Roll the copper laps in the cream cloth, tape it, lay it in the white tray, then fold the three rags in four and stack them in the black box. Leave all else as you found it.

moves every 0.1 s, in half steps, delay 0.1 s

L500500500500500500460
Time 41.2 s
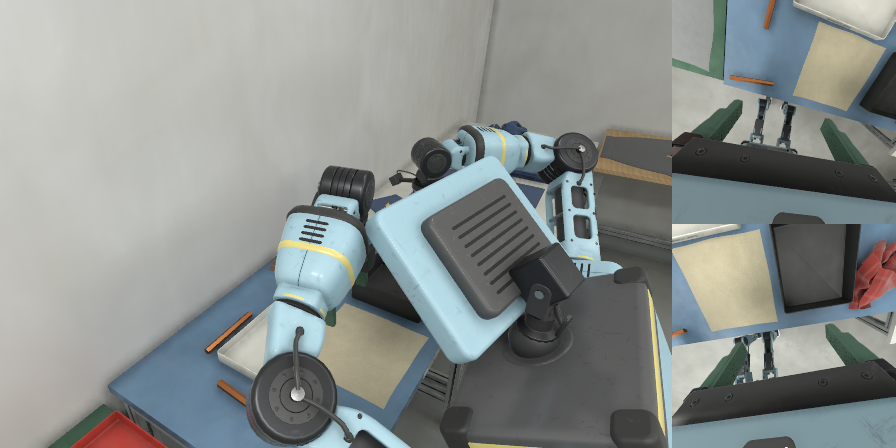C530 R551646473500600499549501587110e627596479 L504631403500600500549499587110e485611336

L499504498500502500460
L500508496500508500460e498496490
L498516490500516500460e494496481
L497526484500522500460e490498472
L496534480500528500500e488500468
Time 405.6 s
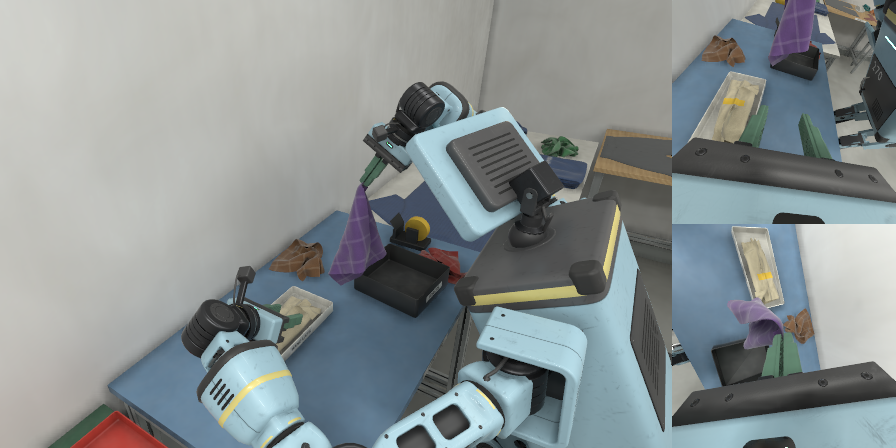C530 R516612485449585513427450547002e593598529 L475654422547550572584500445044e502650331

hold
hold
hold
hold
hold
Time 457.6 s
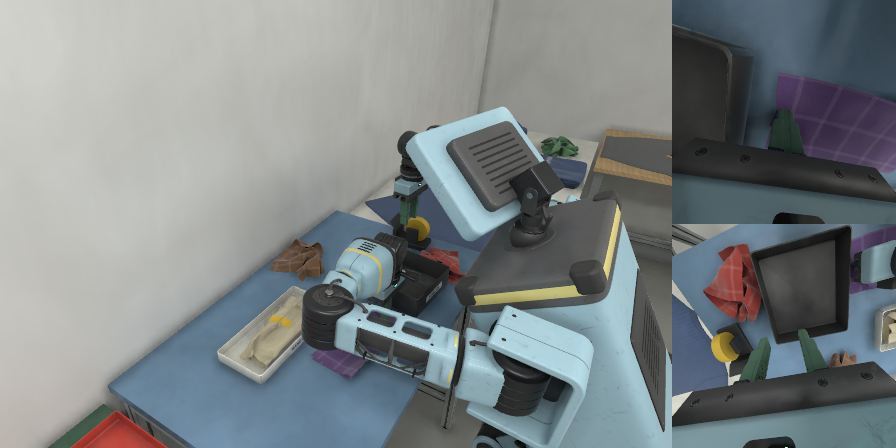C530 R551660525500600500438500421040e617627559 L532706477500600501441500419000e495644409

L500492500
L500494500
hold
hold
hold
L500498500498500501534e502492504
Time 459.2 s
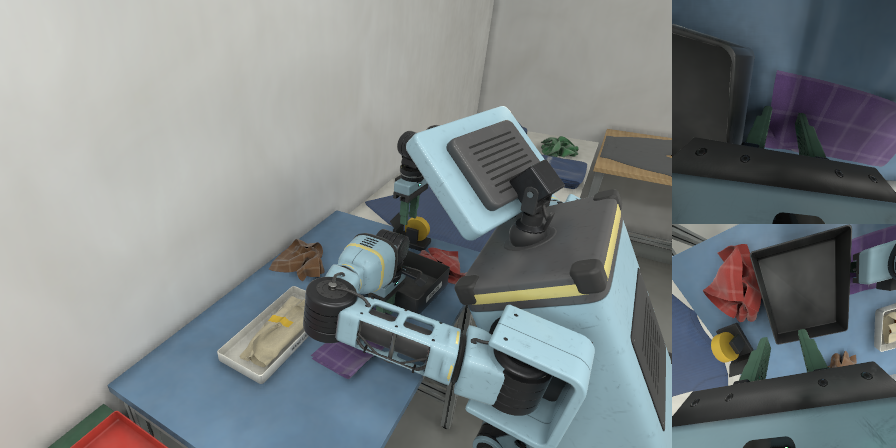C530 R551660525500600500438500421040e617627559 L531706477497600496441496419034e496642411

hold
L500506500
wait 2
L500502500
L500498500
L501496502502500499500
L502496506503500497500
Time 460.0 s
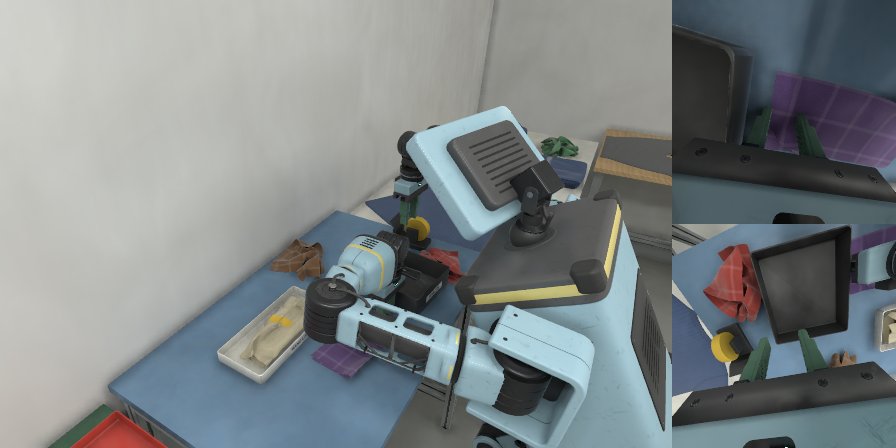C530 R551660525500600500438500421040e617627559 L532706477497600497441496419034e496642411

L503500503
L503506501
L501508502
L501508502
L500506500
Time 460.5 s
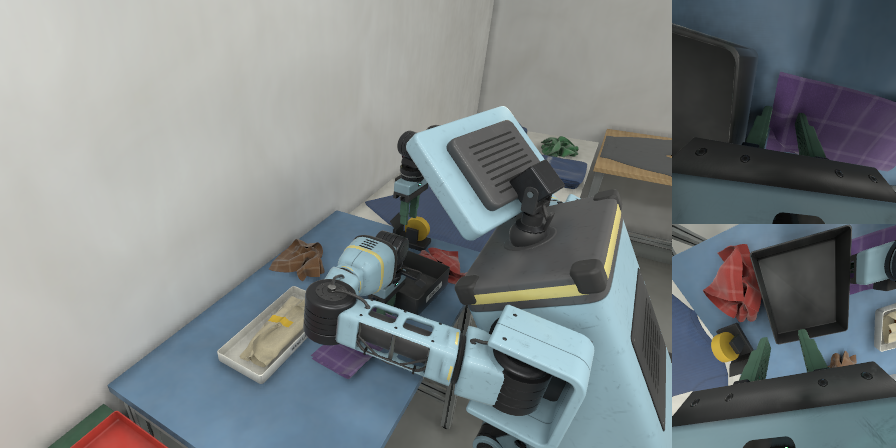C530 R551659525500600500438500421040e617627559 L532707477499600498441498419034e496643411

hold
L500506500500500500500
hold
L499506498500500500496
hold
L498506496500500500496
L496506495498500501496
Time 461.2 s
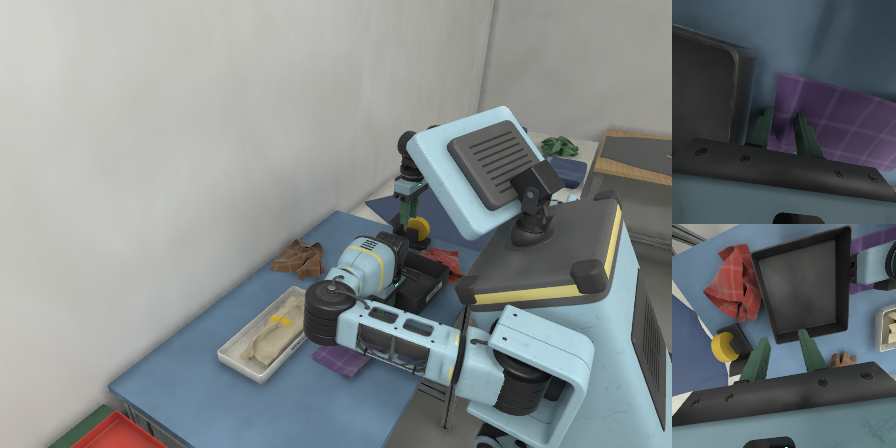C530 R551660525500600500438500421040e617627559 L532707477499600499441499419028e496643410

L496506495498500501496
L498506494498500501496
L498506494500500500496
L496506495500500500496
L496506495498500501496
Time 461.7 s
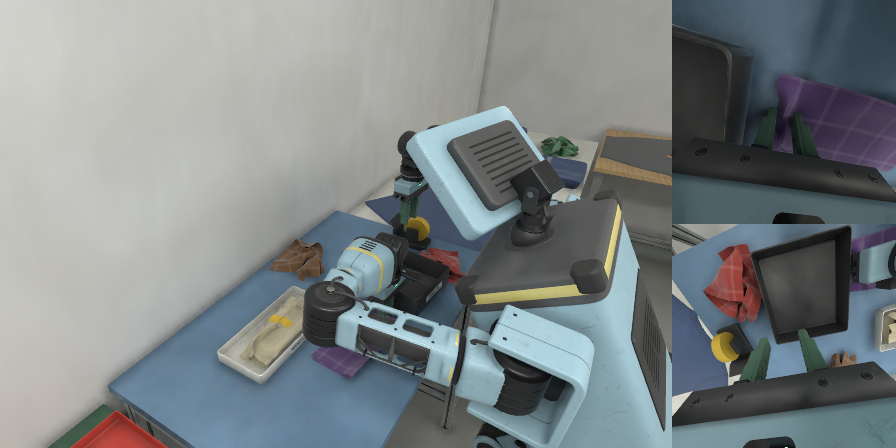C530 R551660525500600500438500421040e617627559 L532707477499600499441499419019e495643409

L496506495498500501496
L497506493498500501496
L497506493500500500496
L495506493499500498496
L496506495497500499497
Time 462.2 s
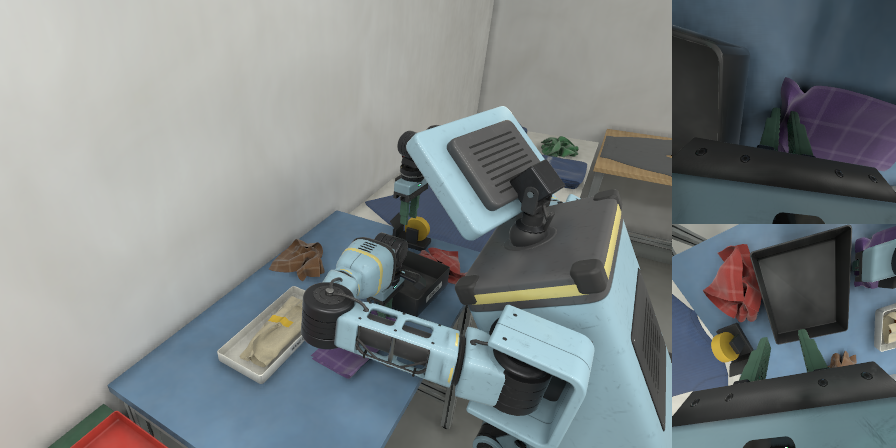C530 R551659525500600500438500421040e617627559 L531707476499600499441499419011e495643408

L498506494498500501497
L498506494
L498506494500500500497
L498506494
L496506495
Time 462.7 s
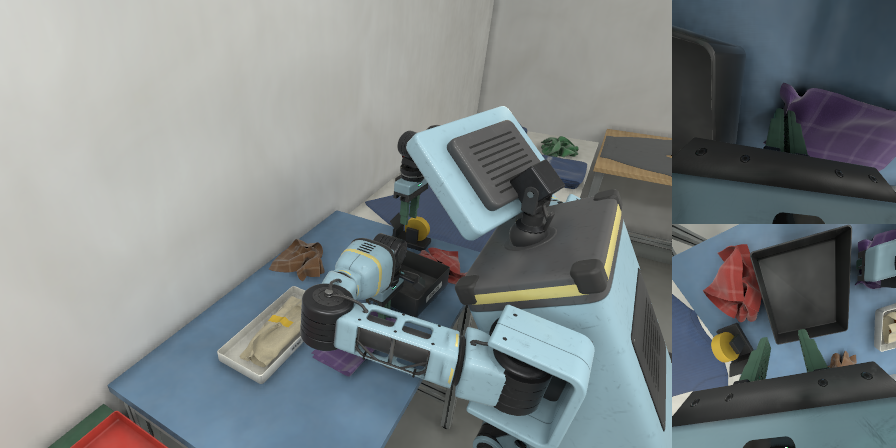C530 R551659525500600500438500421040e617627559 L530707475499600499441498419003e495643408

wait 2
L499506498
hold
L499504498500500500504
L498502496
L497496497
L496486495499500498500
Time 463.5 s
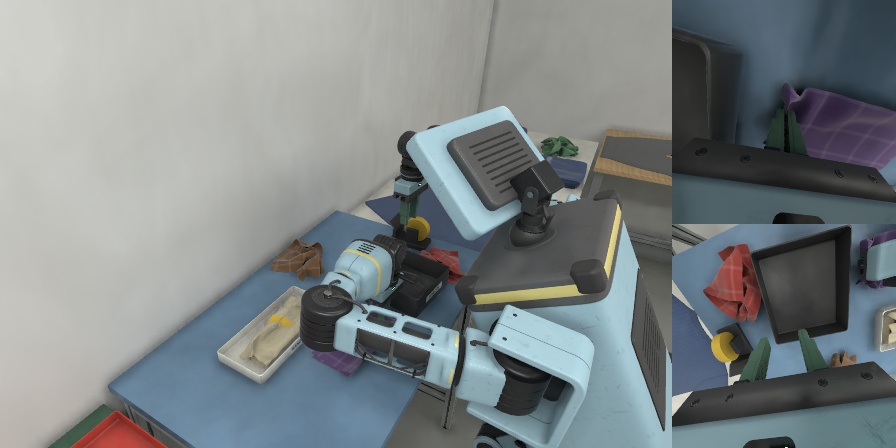C530 R551660525500600500438500421040e617627559 L530706474499600499441498419003e494643407

L496478495501500497500
L495474493503500497500
L493472490504500498500
L490470487505500496500
L487468484508500492500
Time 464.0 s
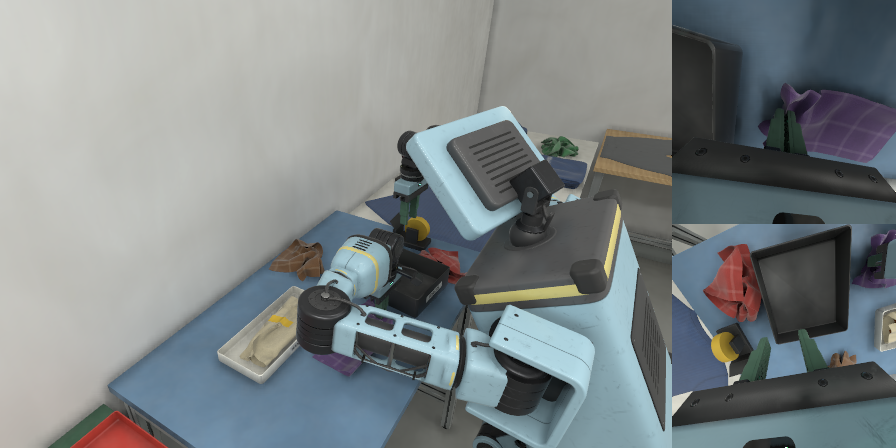C530 R551659525500600500438500421040e617627559 L528700472501600501441501419003e493641403

L486468482509500492500
L487468480510500493500e490490456
L487470480510500493500e490490452
L484474479509500492500e490494447
L481478476509500492500e492500447
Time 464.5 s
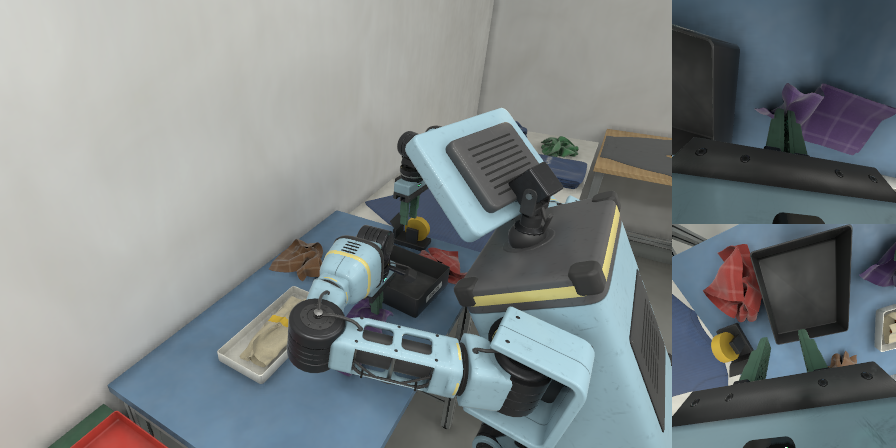C530 R551659525500600500438500421040e617627559 L524691467507599511441513420003e490639391

L479486472509502492500
L479488472511502491500
L479488472509500492500
L478488470509500492500
L480490474509502492500
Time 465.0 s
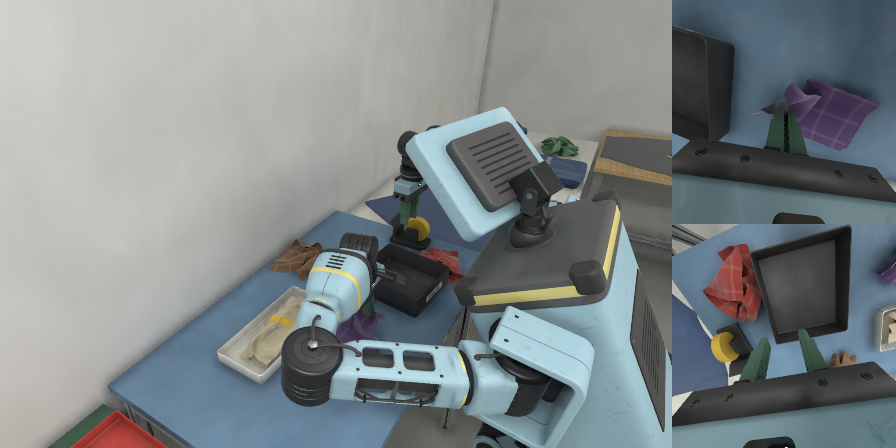C530 R551660525500600500438500421040e617627559 L519687459515597520442525422003e489641376

L485494480508502494500
L490496487
L496498495502500499500
hold
hold
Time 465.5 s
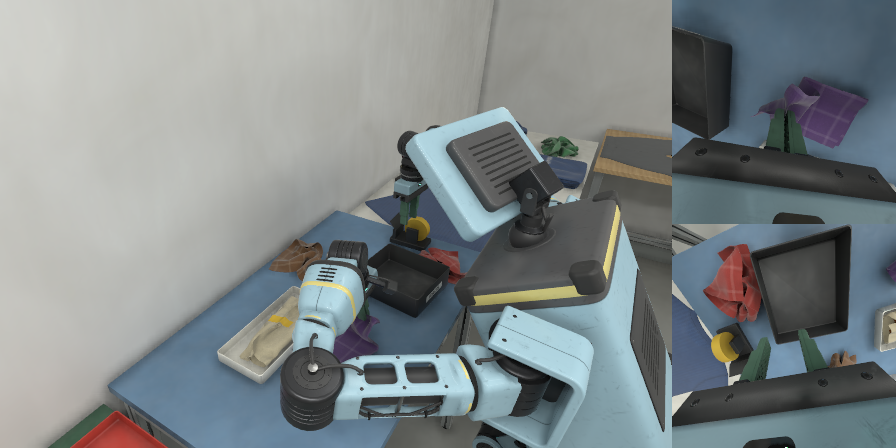C530 R551660525500600500438500421040e617627559 L516686455519595525443531424003e489643367

hold
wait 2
L498502494502500499500
L493504490503500497500
L487506484506500493500
L482510477509500492500
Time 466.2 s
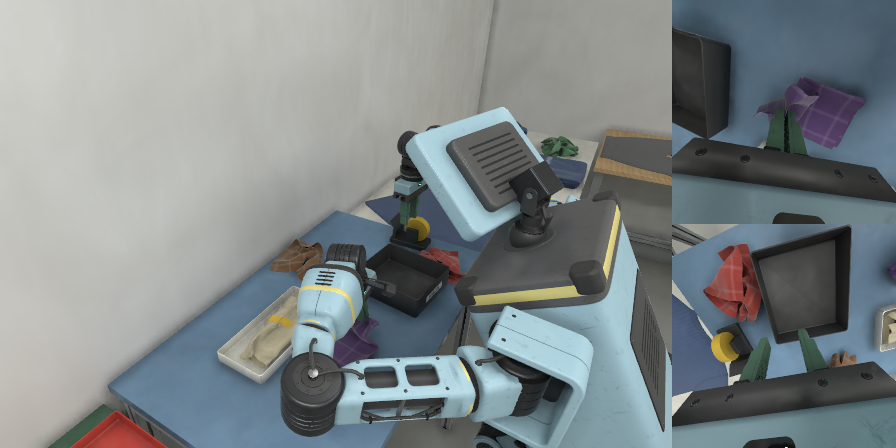C530 R551659525500600500438500421040e617627559 L515686454520594526443533425003e489644365

L479512472512500493500
L479512472511500491500
L480514474511500491500e515510448
L482516477511500491500e514510452
L484518479509500492500
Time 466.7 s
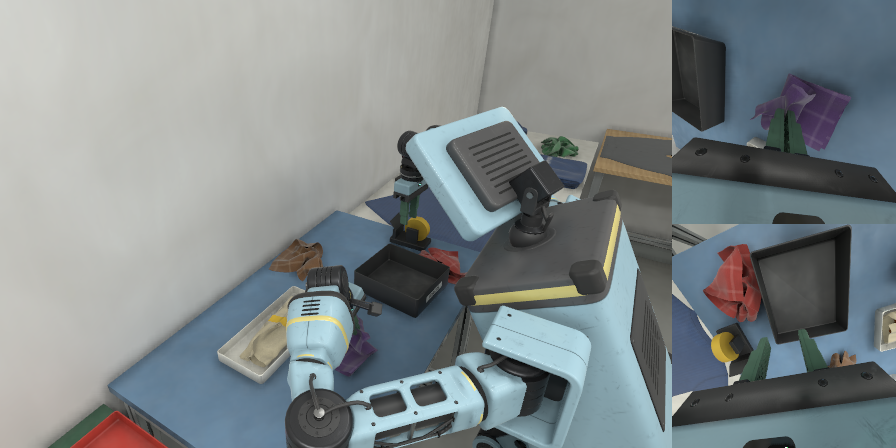C530 R551659525500600500438500421040e617627559 L509690447527589536446545429003e492649351

L486520482510500493500
L487520484510500493500
L487522484509500492500
L487522486508500494500
L490520487507498495500
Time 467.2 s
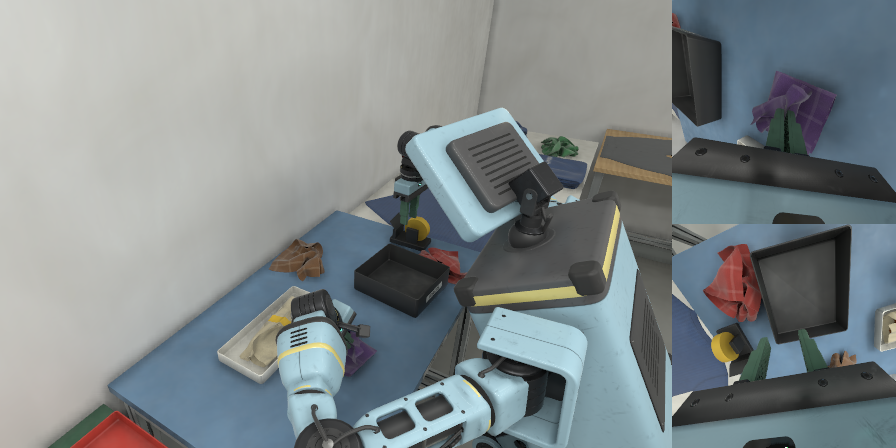C530 R551659525500600500438500421040e617627559 L505695442533583544450555434003e496653341

L494520492507498495500
L496520495505500496500
L497518497505500496500
L497518499
L500514500504500498500
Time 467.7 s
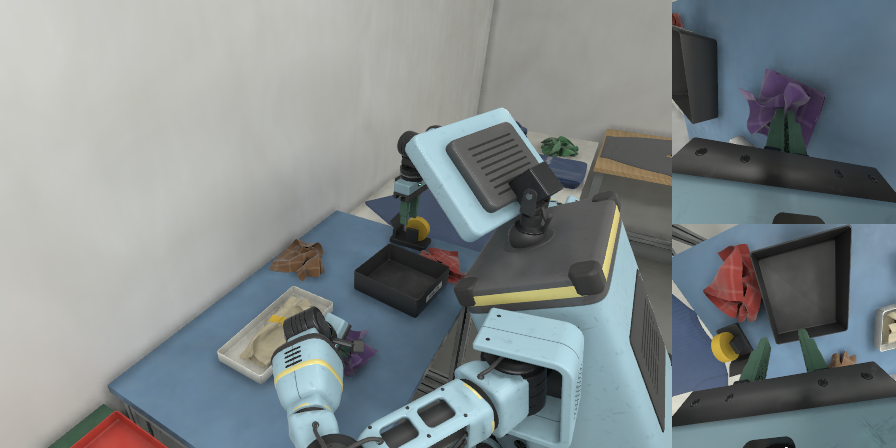C530 R551660525500600500438500421040e617627559 L504701440536580548452561436003e499656337

L500508500
hold
hold
hold
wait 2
L500500500500500500513
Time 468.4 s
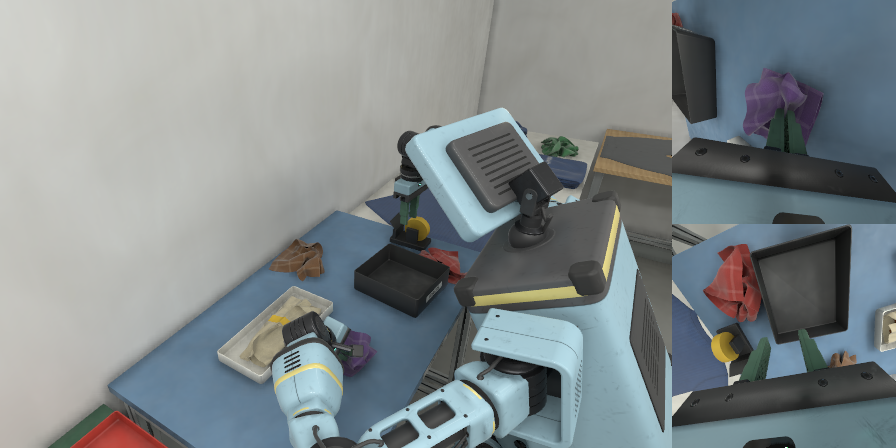C530 R551660525500600500438500421040e617627559 L504702440537579549453562437003e499657337

L499500498
L496498495
L492498492
L488498488
L484500483
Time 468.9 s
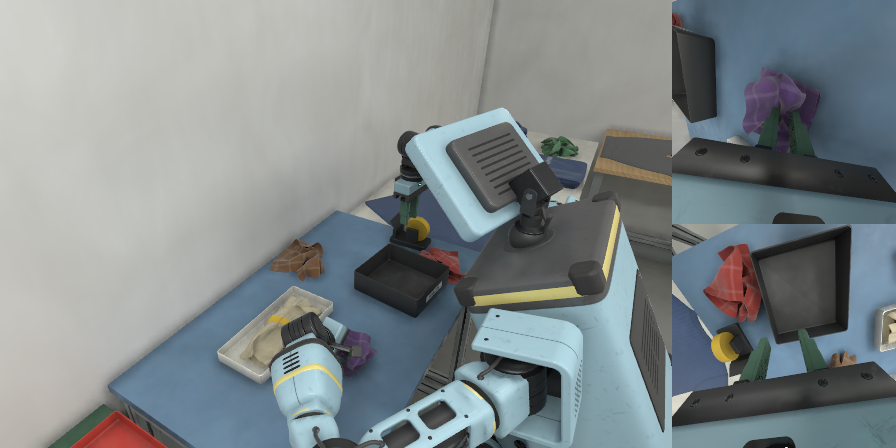C530 R551660525500600500438500421040e617627559 L503702439537579549453562437016e499657336

L482500479
L482500477
L482500477
L480498478
L479486481496500502500
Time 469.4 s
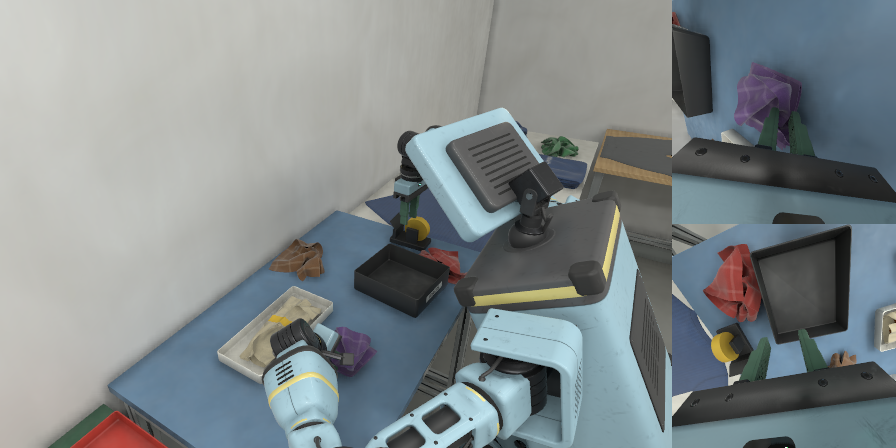C530 R551660525500600500438500421040e617627559 L498702433537579549453562437016e502656332

L478472485492502506500
L479462487489500509500e494474507
L480458489487500510500e493476509
L483464492490500507500e493484509
L487476495493500505500
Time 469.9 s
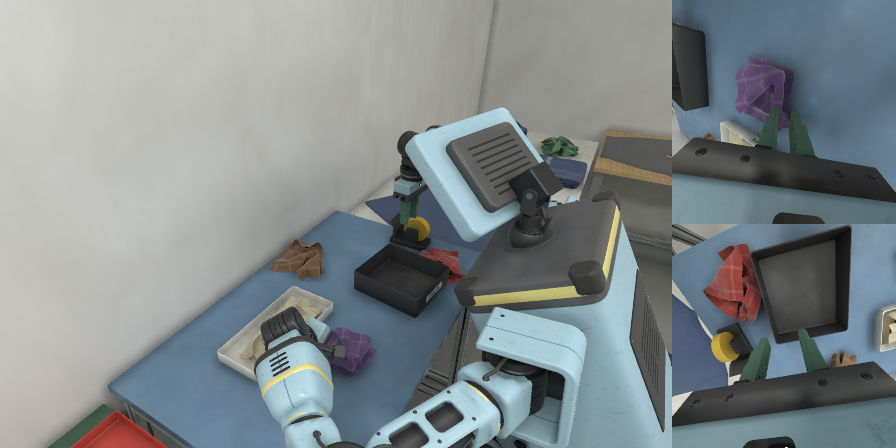C530 R551659525500600500438500421040e617627559 L492694429532584543449554433016e501652332

L492488497495500504500
L498494501
hold
hold
L507496506496500502510
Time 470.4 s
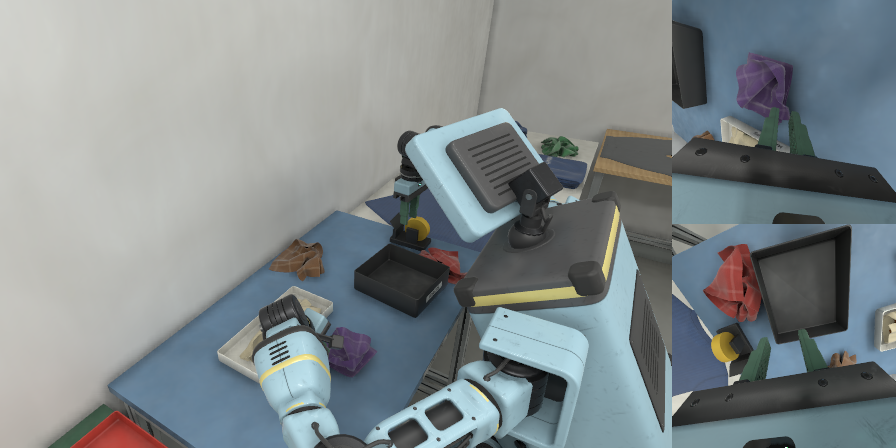C530 R551659525500600500438500421040e617627559 L491691428530587540448550431016e500651334

L514492513492500506500
L524484526488500512500
L534478538480500515500
L538476542477500517500
L541478544477500518500
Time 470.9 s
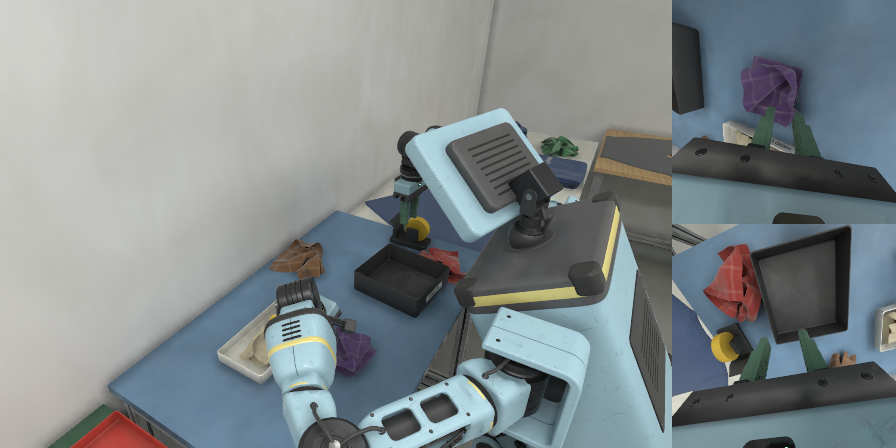C530 R551659525500600500438500421040e617627559 L496687434523592531445539426026e496648341

L540486542476500519500
L539494540476500519500e480466589
L539500540476500519500
L538504538476500519500
L538508538475500517500
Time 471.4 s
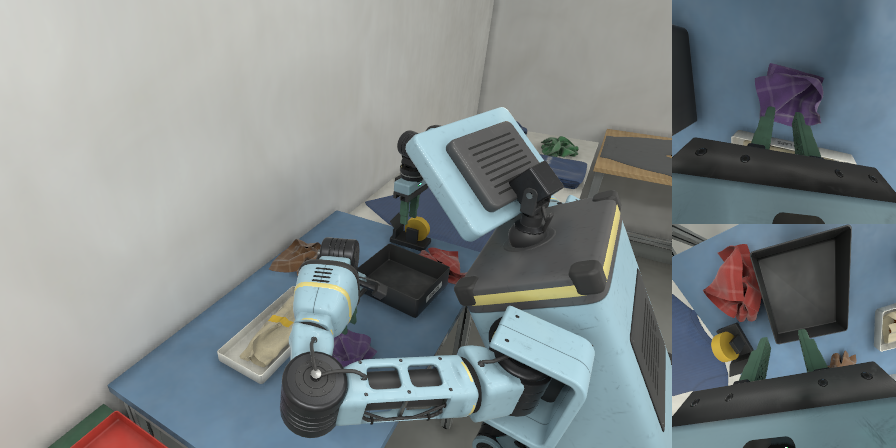C530 R551659525500600500438500421040e617627559 L507684445506599509440511421026e490640365

L537506536477500517500
L537510534479502518500
L532514530481502517500e516480589
L526526524482500514500
L519534520485500511500
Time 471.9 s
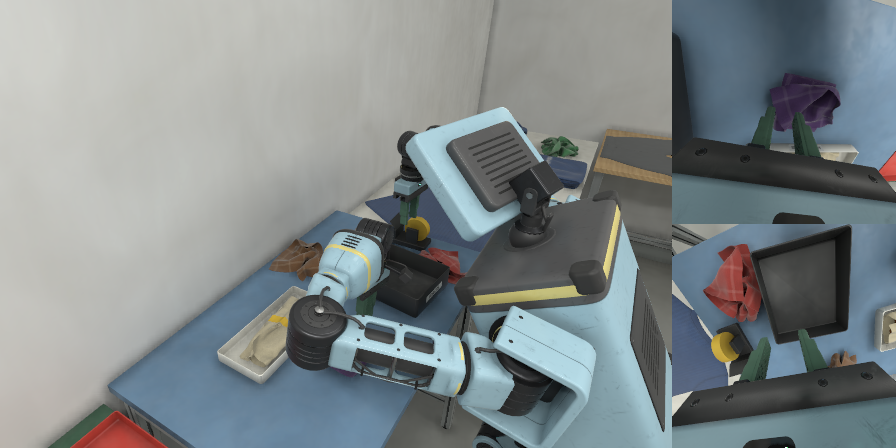C530 R551659525500600500438500421040e617627559 L517687455490599488440484421026e491635391

L518538516489500509500e515496550
L514536513491500508500e516484541
L511526510492500506500e514486533
L508516508
L505508502498500501500
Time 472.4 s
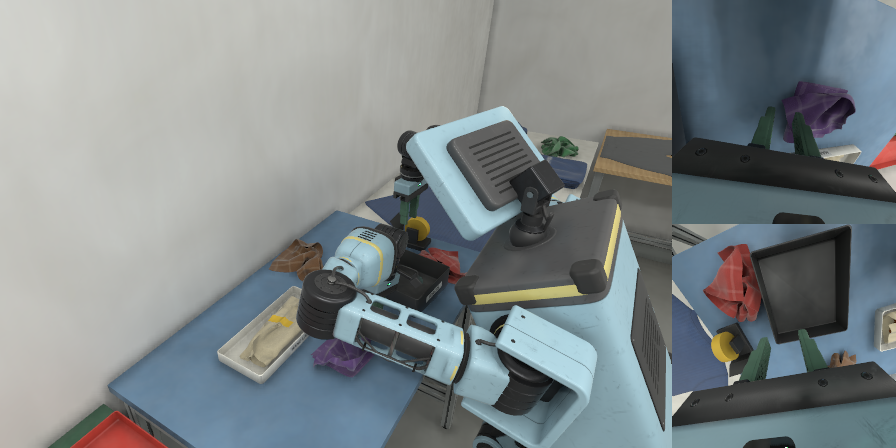C530 R551659525500600500438500421040e617627559 L521696459482595476442470424026e495633405

L500500500
hold
hold
L498506496504506498496
L496512491507512495500
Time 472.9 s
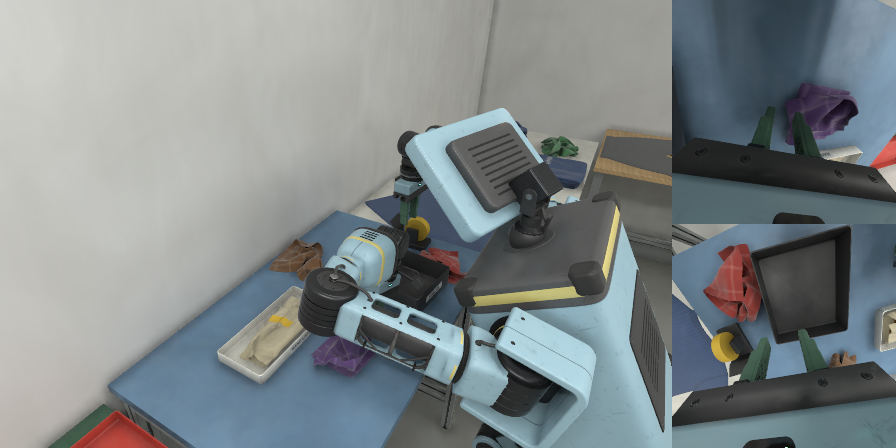C530 R551659525500600500438500421040e617627559 L522697460482595476442470424025e495633406

L494518487508518492500
L492522486509522490500
L494522487508518492500
L497518493507510495500
L498518496505504496500
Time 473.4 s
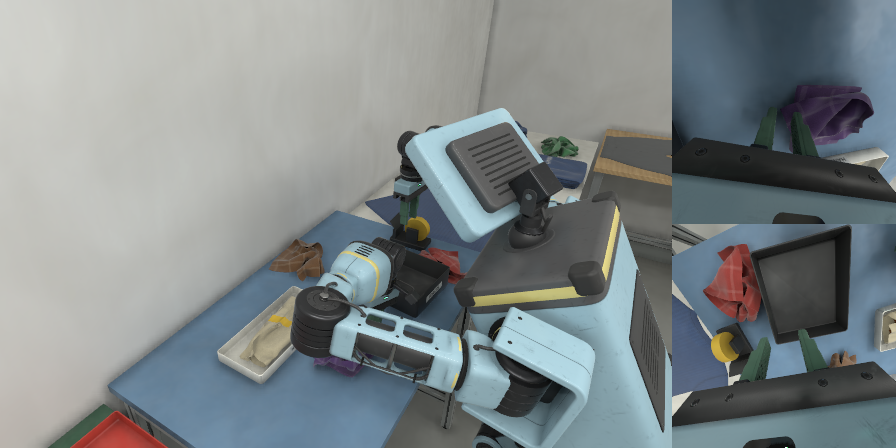C530 R551660525500600500438500421040e617627559 L520702456485598486429479433022e492637397

L497516499503500497500
L499514498501500497500
L499510498501500497500
hold
hold
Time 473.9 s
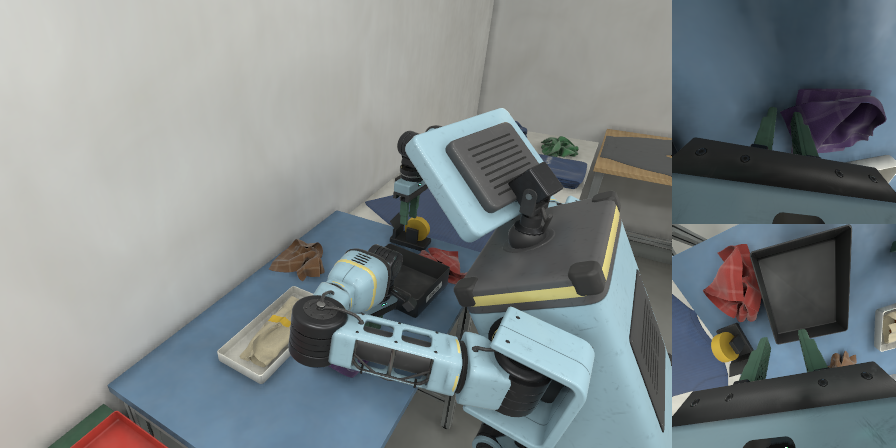C530 R551660525500600500438500421040e617627559 L520706456487598488428483433022e491640395

hold
hold
L500502500503500497500
L500504500507500495500
L500506500506500493500
L500506500506500493500
